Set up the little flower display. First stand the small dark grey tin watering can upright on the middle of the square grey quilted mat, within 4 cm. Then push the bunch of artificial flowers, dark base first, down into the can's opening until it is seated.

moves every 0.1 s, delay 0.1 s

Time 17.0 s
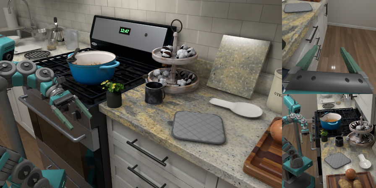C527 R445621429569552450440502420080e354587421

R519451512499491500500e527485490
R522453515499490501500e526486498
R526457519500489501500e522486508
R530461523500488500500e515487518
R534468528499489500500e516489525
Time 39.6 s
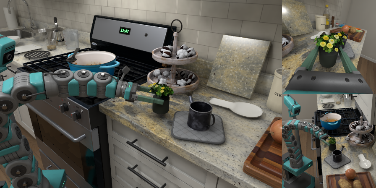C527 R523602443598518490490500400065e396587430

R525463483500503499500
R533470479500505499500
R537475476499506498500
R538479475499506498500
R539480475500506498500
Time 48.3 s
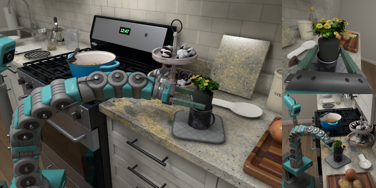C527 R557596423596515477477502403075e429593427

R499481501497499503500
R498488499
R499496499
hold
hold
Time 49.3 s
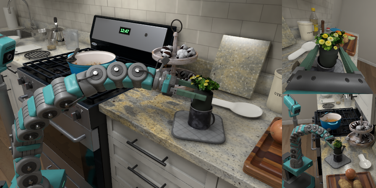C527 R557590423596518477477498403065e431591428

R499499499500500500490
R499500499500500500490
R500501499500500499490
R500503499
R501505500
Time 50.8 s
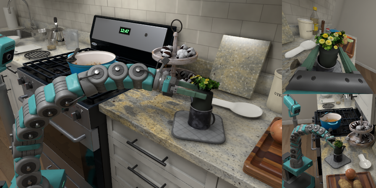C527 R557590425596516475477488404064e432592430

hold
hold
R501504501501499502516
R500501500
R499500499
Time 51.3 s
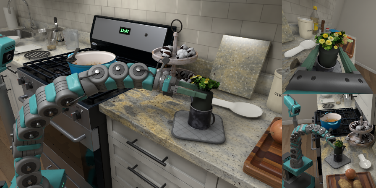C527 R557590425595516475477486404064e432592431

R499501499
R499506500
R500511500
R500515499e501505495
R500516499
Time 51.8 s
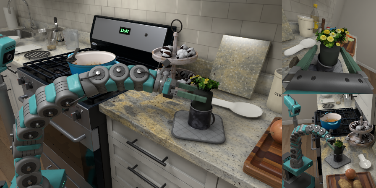C527 R558594425595517475477487404080e432592431

R500513498
R499511497
R498507497500500500500
hold
R499499498
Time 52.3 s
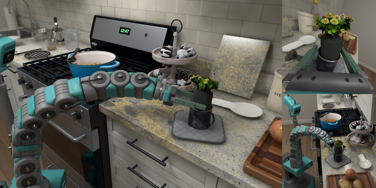C527 R558600425595517475477486404080e431594429

hold
hold
hold
R499499499500500500488
hold
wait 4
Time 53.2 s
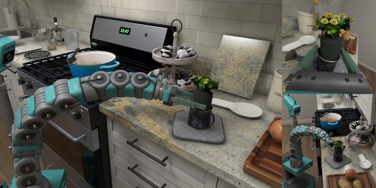C527 R558600424595517475477486404074e431594429

hold
hold
R499500499500500500504
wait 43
R499500499500500500490
hold
hold
hold
R499500499500500500492
hold
hold
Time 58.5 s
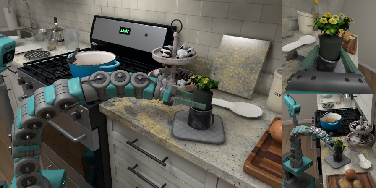C527 R558600425595517475478486404069e431594429

hold
hold
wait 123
R499500499501500500510
hold
hold
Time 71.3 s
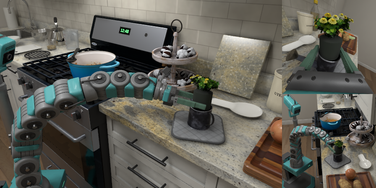C527 R558600425595517475478486404069e431594429

hold
hold
R499498499
R499493499
R499485501
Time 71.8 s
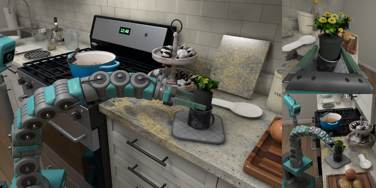C527 R558600425595517475478487403079e431594429

R499479502
R498478502
R498482501
R498492501
hold
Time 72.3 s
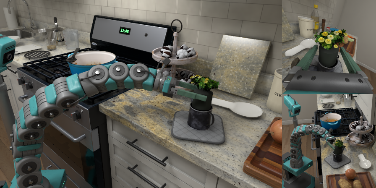C527 R557591425595518476478487403079e432592430

hold
hold
R500499499500500500460
R499499499500500500460
R499499499500500500460
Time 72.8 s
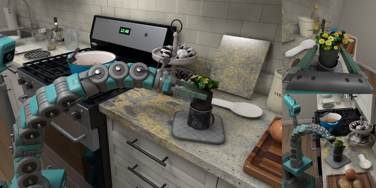C527 R557591426595518476478487403079e432592431

hold
R499499500500500500460
R499499500500500500490
R499499499500500500490
R499499499500500499490
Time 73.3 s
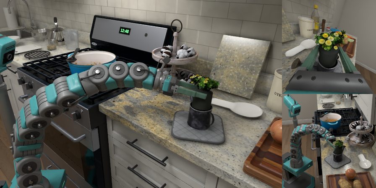C527 R557591426595518476478486403064e432592431

R499500499
R500502499
R501504499
R502505499
R502506498501500500500
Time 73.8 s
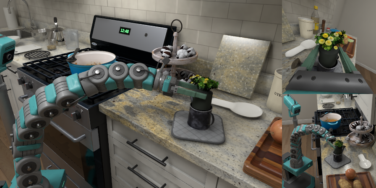C527 R557591426596516476478487403064e432592431

R501507497503500500500
R500508497505501499500
R500508496506501499500
R501509496506500500500
R501509496506500500500
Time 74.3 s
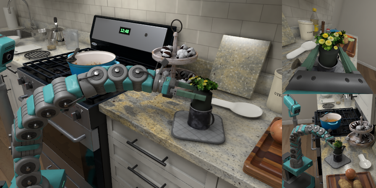C527 R557591424596514476477494403064e431592429

R500510497505500500500
R501511498
R501512498
R501513499
R502514499
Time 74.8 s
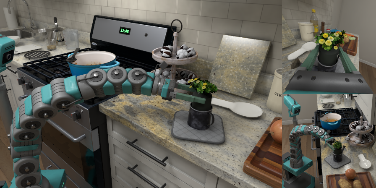C527 R556593424596513477477499403064e430592428

R502514499
R501513499
R501513499
R501513499
R501512499
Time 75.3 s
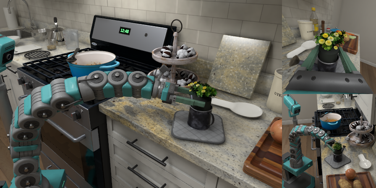C527 R557596424596513477477499403064e430593428

R501512499
R501512499
R501512499
Re502504496
hold
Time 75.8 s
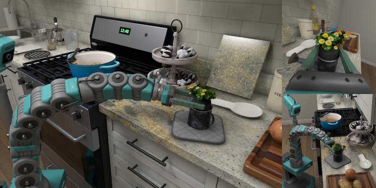C527 R557599424596513477477499403064e429593428

hold
hold
R500502499501501502513
R499497500
R498497500
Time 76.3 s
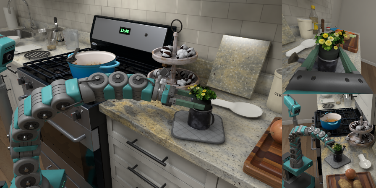C527 R557599424596514476476499403064e430594427

R496496499
R488496501
R479495504
R470494505
R466496507
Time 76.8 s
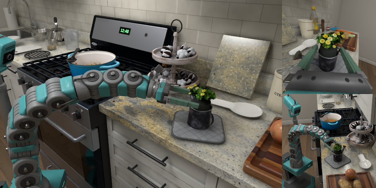C527 R550597425596515477476500403077e425591427

R468494506
R474496505
R485498502
hold
hold
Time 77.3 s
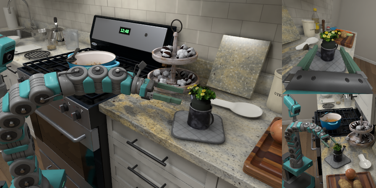C527 R537595428596515476476500403077e412588427

hold
R499487500500500501460
R500475500501500502460
R501465499501500502460
R505463498501500503500
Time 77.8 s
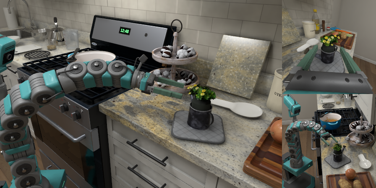C527 R538588428596518477477500403077e413587426

R515472498501500503500
R525485497500501503460
R529492498500501503460e535504527
R529497497500501503460e536508528
R527501497500501502460e535511524
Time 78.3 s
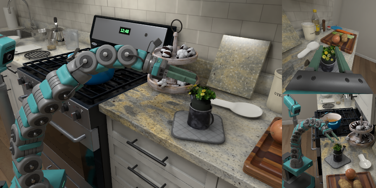C527 R549578427594527478477500403036e427586433

R518506498
R508510497
R501510498
R500510499
R500510499
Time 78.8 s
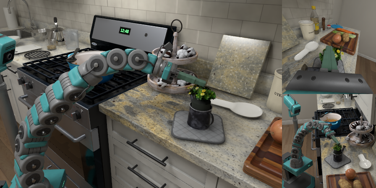C527 R556582427593528477476500403000e436590438

R501513499
R502517499
R502519500
R502520500
R502519499
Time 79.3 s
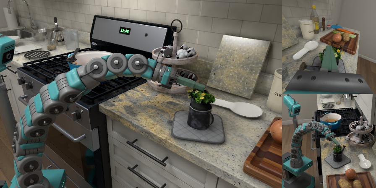C527 R556587427594525477477499403000e434590434

R501519499
R501520500
R502519499
R503519500
hold
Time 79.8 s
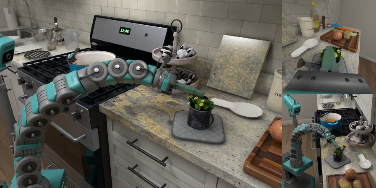C527 R556592426594525477476499403000e432590432

R502515500
hold
hold
R501502500502500505540
R499490500502500505540
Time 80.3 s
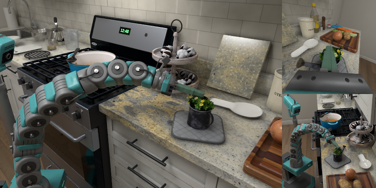C527 R556592426594524477477499403000e432590432

R488479503502500504540
R475475504502500503540
R467484507501500503540
R463495506501501505540
R462500507501501505540
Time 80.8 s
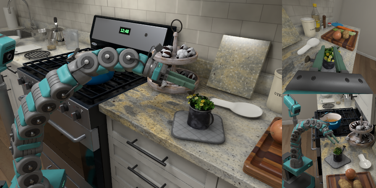C527 R545584429593531478477500403033e426586433

R462498508502500504540
R463500507502500505534
R465500507501500505500
R471498506501500504500
R479500504501500504500
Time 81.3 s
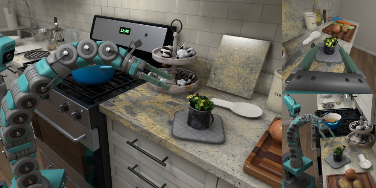C527 R525584434590538478477500403078e410580432

R489500501
R496499500
hold
hold
hold
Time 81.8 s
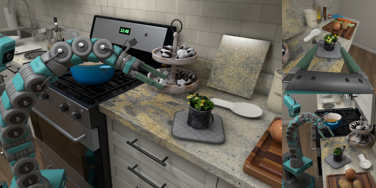C527 R521584435589541479477500403080e406579431

hold
hold
hold
hold
hold
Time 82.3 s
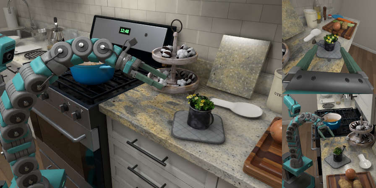C527 R521584435589541479477500403080e406579432

done
